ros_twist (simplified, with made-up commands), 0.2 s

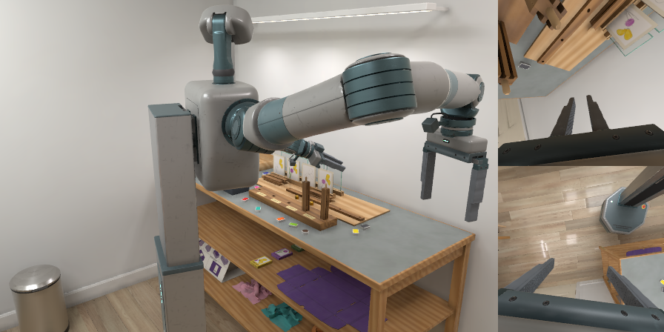R 444 -499 399, 0 0 -100, 0 100 0, 128. L 637 307 237, 89 -2 -46, 19 93 31, 28. Base. Camera -255 -1205 774, 29 91 -30, 95 -31 -2

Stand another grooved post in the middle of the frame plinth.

right_twist: {linear: {x: 0.000, y: 0.000, z: 0.000}, angular: {x: 0.00, y: 0.00, z: 0.00}}
right_gripper: {position: 0.128}
left_twist: {linear: {x: 0.057, y: 0.088, z: -0.022}, angular: {x: 0.22, y: 0.53, z: -0.41}}
left_gripper: {position: 0.028}
cmd_vel: {linear: {x: 0.000, y: 0.000}, angular: {z: 0.00}}
